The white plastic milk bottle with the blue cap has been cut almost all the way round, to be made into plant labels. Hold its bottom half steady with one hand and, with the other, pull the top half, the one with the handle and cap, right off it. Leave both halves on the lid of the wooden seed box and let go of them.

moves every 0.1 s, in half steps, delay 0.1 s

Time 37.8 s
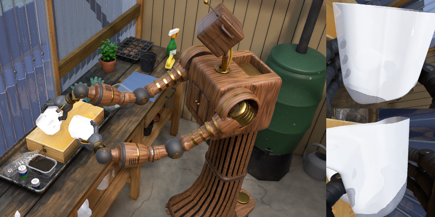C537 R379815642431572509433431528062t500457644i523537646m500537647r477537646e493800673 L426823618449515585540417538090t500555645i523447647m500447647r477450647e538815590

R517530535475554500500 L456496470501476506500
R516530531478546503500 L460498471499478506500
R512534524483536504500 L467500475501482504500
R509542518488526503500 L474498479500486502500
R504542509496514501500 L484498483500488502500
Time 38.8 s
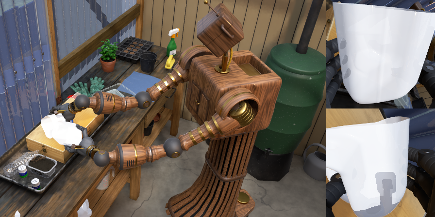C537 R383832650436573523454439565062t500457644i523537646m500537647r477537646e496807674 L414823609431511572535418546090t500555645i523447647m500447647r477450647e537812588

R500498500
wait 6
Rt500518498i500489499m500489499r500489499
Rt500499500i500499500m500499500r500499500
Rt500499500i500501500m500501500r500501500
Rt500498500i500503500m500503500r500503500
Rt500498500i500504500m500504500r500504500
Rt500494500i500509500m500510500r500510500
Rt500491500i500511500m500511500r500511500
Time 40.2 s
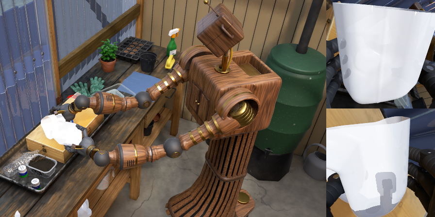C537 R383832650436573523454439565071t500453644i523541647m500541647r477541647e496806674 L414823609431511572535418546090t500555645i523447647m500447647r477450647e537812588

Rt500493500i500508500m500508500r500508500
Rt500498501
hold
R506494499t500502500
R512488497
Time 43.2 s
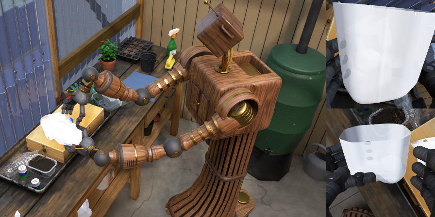C537 R412799617466589469436503577085t500448645i523550647m500550647r477550647e494796668 L414822609431511572535418546090t500555645i523447647m500447647r477450647e537812588

hold
hold
Rt500497500i500503500m500503500r500503500
Rt500483499i500516499m500516499r500516499
Rt500469493i500535492m500530493r500535492
Rt500457484i500540487m500542485r500540487
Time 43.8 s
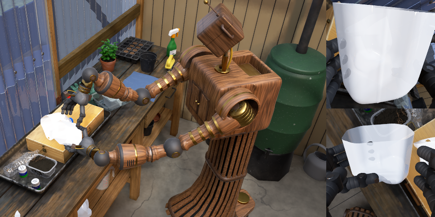C537 R412799617466588469436503577114t500434644i523567645m500566646r477567646e494796668 L414822609431511572535418546090t500555645i523447647m500447647r477450647e537812588

Rt500465482i500535483m500537483r500535483
Rt500477485m500522487
Rt500488491i500510493m500509493 Lt500466497i500521500m500519500
Rt500492493
Rt500496496
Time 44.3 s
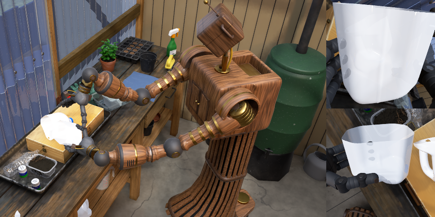C537 R412799617466589469436503577126t500399626i523602629m500601630r477601629e494796668 L414822609431511572535418546090t500555645i523447647m500447647r477450647e537812588

R500504498t500508507i500489506m500490506r500491505
R497512497t500512510i500486508m500487508r500487508
R492522492t500512510i500487508m500487508r500487508
R487534487t500513510i500488509m500489508r500488508
R484542483t500512508i500490507m500495503r500493505
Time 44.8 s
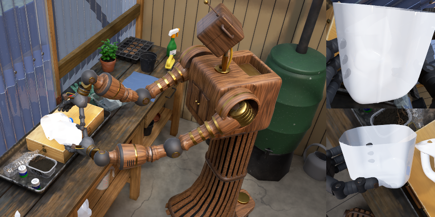C537 R410802616466589469436503577126t500408634i523589637m500588638r477589637e494797667 L414822609431511572535418546090t500555645i523447647m500447647r477450647e537812588

R483544481500498500500t500506504i500495503m500495503r500495503
R486540483t500505503i500496502m500495503r500495503
R489532488500500500500t500506503i500496502m500496502r500497501
R492524492t500502501i500498501m500499501r500498501
R494514493500500500500t500507503i500497501m500497501r500497501
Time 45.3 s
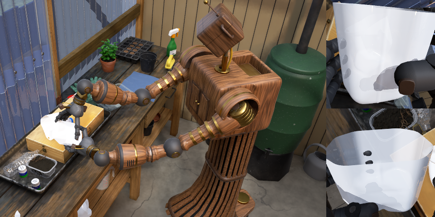C537 R406814611466589469436503577126t500419641i523579643m500581642r477580642e495797667 L414822609431511572535418546090t500555645i523447647m500447647r477450647e537812588

R497508497t500519507i500491504m500490504r500491504
Rt500500501i500501500m500500501r500502499
Rt500508503i500496502m500496502r500497501
Rt500490496i500505498m500504499r500504499
Rt500491496m500503499
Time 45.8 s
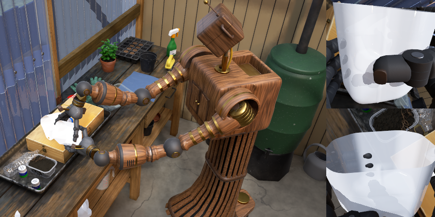C537 R405815611467589469436503576126t500425645i523576645m500577645r477577644e495797667 L414822609432511572534418546090t500555645i523447647m500447647r477450647e537812588

Rt500495498i500495502m500497502r500500501
Ri500496502r500496502
Rt500502501m500494502r500495503
Ri500494501m500495501
Ri500493501m500494501r500496502
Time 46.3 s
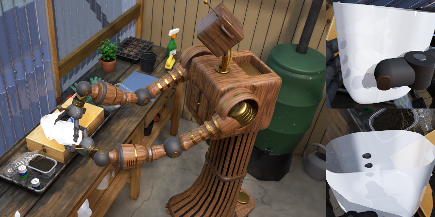C537 R405815611466589469436503577126t500420643i523574646m500573646r477576645e495797667 L414822609432511572535418546090t500555645i523447647m500447647r477450647e537812588

Rm500495500r500495501
Ri500501500m500496500r500495500
Rm500501500r500495500
Rr500496500
Rr500495500
Rt500506502i500499500m500499500r500500501
Rt500511505i500496501m500496501r500498501
Rt500515506i500493502m500494502r500494502
Rt500516506i500492503m500492502r500490502
Rt500514505i500492503m500491502
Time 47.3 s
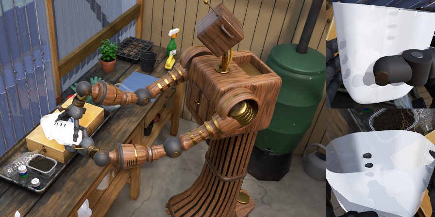C537 R405815611466589468436503576126t500425645i523570647m500568647r477567647e495797667 L414822609432511572534418545091t500555645i523447647m500447647r477449647e537812588

hold
Ri500492502
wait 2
Lt500482500i500511500m500510500r500510500
Lt500499500i500500501m500500501r500500501
Lt500501500i500499500m500499500r500499500
Lt500502500i500498500m500498500r500498500
Lt500503500i500497500m500497500r500497500
Lt500507500i500493500m500493500r500492500
Lt500516499i500485499m500483499r500482499
Rt500509503i500493502r500492502 Lt500515500i500487500m500487500r500485500
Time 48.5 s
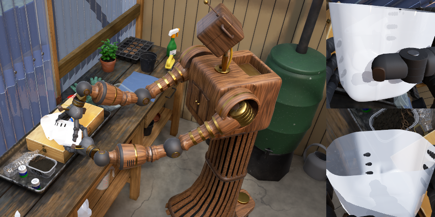C537 R405815611466589469436503577120t500428646i523568647m500566647r477565647e495797667 L414822609432511572535418545113t500566645i523436647m500435647r477437647e537812588

Lt500510500i500490499m500491499r500489499
Lr500496500
hold
Lm500499500
L505498497
L515496486
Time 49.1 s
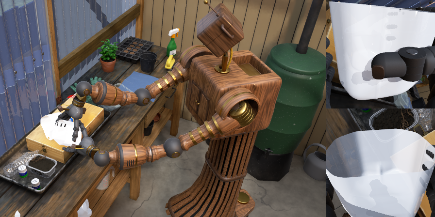C537 R405815611466589469436503576119t500429646i523567647m500565648r477564648e495797667 L414822609431511572535418546126t500576645i523426646m500426646r477426647e537813588

R502492501502500500500 L528496471
R503480503504502499500 L543492457
R506462509506504499500 L550490451
R510444516510504498500 L548492453
R507436537517502502500t500506502i500493502m500494502 L539490464
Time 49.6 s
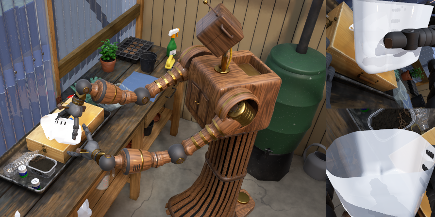C537 R406810612467590473437501578119t500429646i523567647m500565648r477564648e493792666 L423821598431511572534418546126t500576645i523426646m500426646r477426647e546822584

R495442571525498508500 L525494475
R485462598530494513500 L512498489
R479480610531490517500
R484494613531488519500
R494498613533486519500 L500498502
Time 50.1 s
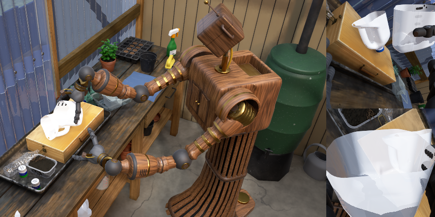C537 R403799636457590493435474571119t500428646i523565648m500564648r477563648e492797672 L428820594432511572534418546126t500576645i523426646m500426646r477426647e548824581

R502500611535486516500
R506504610536488514500
R508516607538488513500 L502500500
R511530604541488515500
R511546594541486515500
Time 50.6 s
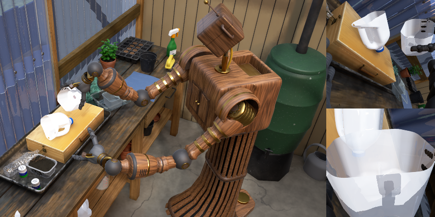C537 R404801667443581516433443548119t500428646i523565648m500564648r477563648e497814683 L428820594432511572535418546126t500576645i523426646m500426646r477426647e548824582

R509566578536486514500
R508576560530486513500
R508578543526486512500 L500498500
R507572529520490507500
R506562517512494505500
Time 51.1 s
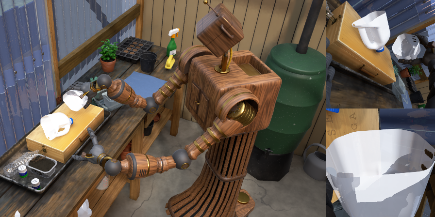C537 R406820686431566529437425519119t500428646i523565648m500564648r477563648e512832696 L428820594432511572535418545126t500576645i523426646m500426646r477426647e548824582

R504552507505496503500 L502500500
R502544500 L500500498
R500534498 L500500498
R500522500
R502510500
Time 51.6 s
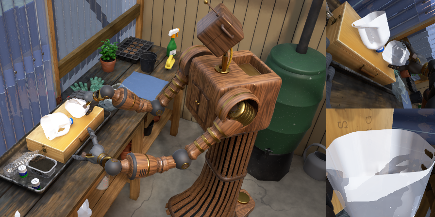C537 R406832687429563530438423515119t500428646i523565648m500564648r477563648e517837698 L428820594431511572534418546126t500576645i523426646m500426646r477426647e548824581

R502502500
hold
R501498504
hold
hold
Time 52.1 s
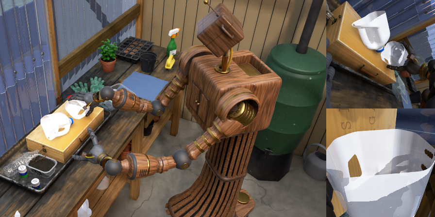C537 R406833687429563530438423515119t500428646i523565648m500564648r477563648e517837698 L428820594431511572535418546126t500576645i523426646m500426646r477426647e548824582

L500498500
Rt500506502i500496501m500496501r500495501
Rt500502501i500499501m500499501r500498501
R500500500t500499500i500501500m500501500r500501500
Rt500498500i500502500m500502500r500502500
Rt500497499i500502500m500503500r500503500 L502498501
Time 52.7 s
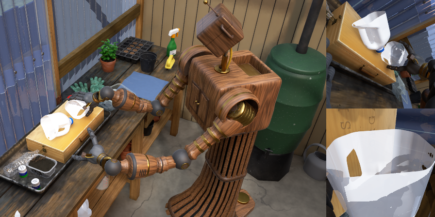C537 R406833687429563530438423515122t500426645i523568648m500566648r477565648e517837698 L428820593431511572534418546126t500576645i523426646m500426646r477426647e548824581

R502498500t500496498i500503500m500504500r500504500
R500500500t500494496i500508497m500509497r500511497 L499500502
Rt500493496i500509497m500508497r500509497 L499500502
Rt500493496i500507497
Rt500493496i500502499r500503499
